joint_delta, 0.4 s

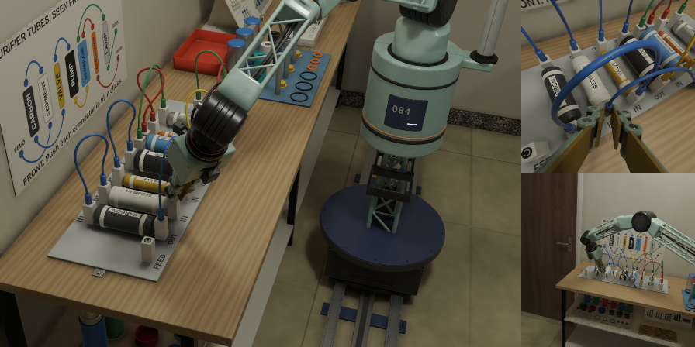R joints 20 64 56 -30 72 118, 901 -498 93, -29 -40 -87, -81 58 0, 13. Torso joints 155. Base. Camera 2062 -24 1075, -79 -18 -59, -26 96 5

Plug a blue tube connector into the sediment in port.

R500500500500501500510 B500500500
